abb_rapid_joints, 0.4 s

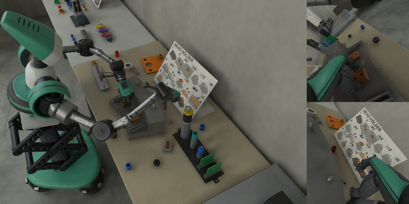R joints 79 52 -26 70 77 -90 -30, 631 -402 167, -1 0 -100, 82 57 -1, 52, tips 15 13 124, 23 81 125, 7 81 125, -10 41 66, -21 39 59. L joints 94 4 -78 85 85 -63 -11, 456 -205 72, 1 0 -100, -2 100 0, 34, tips 15 -22 124, 24 -71 126, 7 -71 126, -10 -43 56, -22 -41 51. Torso joints 142. Base. Camera 166 -1176 1168, 30 61 -74, 90 -44 -1
T_ROB_R: MoveAbsJ [79.1,52.0,-26.0,69.8,76.6,-90.5,-30.2], vmax, fine, tool0;
T_ROB_R: g_MoveTo 52.3;
T_ROB_R: Set_thumb [15.4,13.4,124.3];
T_ROB_R: Set_index [23.4,80.6,125.5];
T_ROB_R: Set_middle [6.6,80.7,125.4];
T_ROB_R: Set_ring [-9.9,40.6,65.8];
T_ROB_R: Set_little [-21.3,39.1,59.3];
T_ROB_L: MoveAbsJ [94.5,4.0,-78.2,84.7,84.6,-63.2,-11.2], vmax, fine, tool0;
T_ROB_L: g_MoveTo 34.0;
T_ROB_L: Set_thumb [14.6,-21.9,124.4];
T_ROB_L: Set_index [24.1,-70.7,125.5];
T_ROB_L: Set_middle [6.7,-71.3,125.6];
T_ROB_L: Set_ring [-9.7,-43.4,55.6];
T_ROB_L: Set_little [-21.8,-41.5,51.1];
Set_torso [142.0];
Set_base [0.0,0.0,0.0];

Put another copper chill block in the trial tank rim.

T_ROB_R: MoveAbsJ [79.0,52.0,-26.0,69.9,76.6,-90.5,-30.1], vmax, fine, tool0;
T_ROB_R: g_MoveTo 52.4;
T_ROB_R: Set_thumb [15.4,13.6,124.3];
T_ROB_R: Set_index [23.3,80.5,125.5];
T_ROB_R: Set_middle [6.6,81.4,125.4];
T_ROB_R: Set_ring [-9.9,40.7,65.9];
T_ROB_R: Set_little [-21.1,39.1,59.3];
T_ROB_L: MoveAbsJ [93.8,4.4,-78.8,85.1,83.4,-62.3,-10.8], vmax, fine, tool0;
T_ROB_L: g_MoveTo 18.8;
T_ROB_L: Set_thumb [18.6,-52.0,114.4];
T_ROB_L: Set_index [22.1,-54.9,121.4];
T_ROB_L: Set_middle [5.3,-56.1,120.1];
T_ROB_L: Set_ring [-9.8,-43.6,55.3];
T_ROB_L: Set_little [-21.4,-41.5,51.2];
